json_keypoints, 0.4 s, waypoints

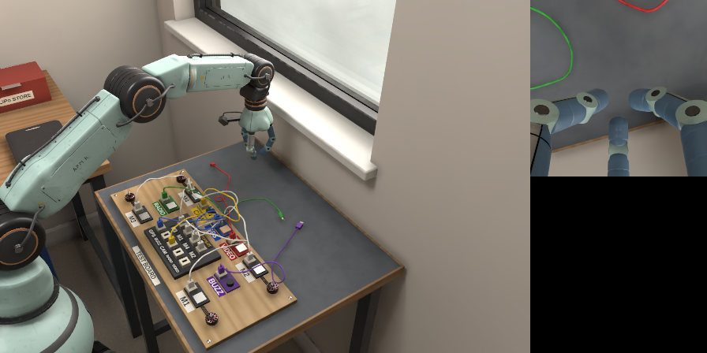R 627 -120 121, 0 0 -100, 95 32 0, 21, tips 0 -19 147, 16 10 147, -16 9 147. Base. Camera -310 -828 934, 64 46 -61, 59 -81 0
{"arm": {"points": [627.1, -120.1, 240.9, 607.9, -126.2, 120.9, 646.7, -113.1, 121.0], "thumb": [0.0, -18.8, 147.0], "index": [16.1, 9.5, 146.8], "middle": [-15.6, 8.8, 146.7]}, "base": [0.0, 0.0, 0.000]}

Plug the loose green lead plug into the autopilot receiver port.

{"arm": {"points": [613.9, -165.0, 237.2, 592.9, -161.8, 117.3, 633.6, -167.7, 117.0], "thumb": [0.0, -18.1, 147.2], "index": [16.3, 9.9, 146.7], "middle": [-16.0, 8.9, 146.8]}, "base": [-0.2, -0.3, 0.000]}
